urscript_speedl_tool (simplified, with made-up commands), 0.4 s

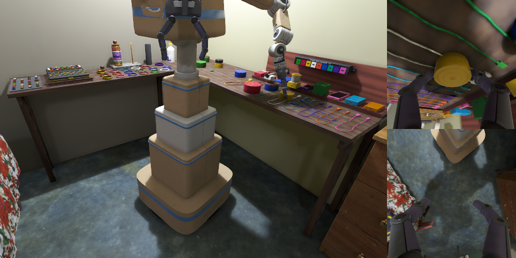R -25 110 621, 0 100 0, 99 0 15, 89, tips 0 -53 146, 0 53 146. L 516 380 1098, 36 92 -15, 39 0 92, 71, tips 0 46 147, 0 -42 147. Base. Camera 1142, 1 49 87, 100 -3 0

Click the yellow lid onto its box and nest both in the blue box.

right: speedl(in_tool([0.000, 0.000, 0.000, 0.00, 0.00, 0.00]), a=5)
right: rq_move(74)
right: set_thumb([0.000, 0.000, 0.000])
right: set_index([0.000, 0.000, 0.000])
left: speedl(in_tool([-0.016, 0.013, -0.062, 0.00, 0.00, -0.01]), a=5)
left: rq_move(145)
left: set_thumb([0.000, -0.010, -0.002])
left: set_index([0.000, 0.007, -0.002])
set_base([0.000, 0.000, 0.000])
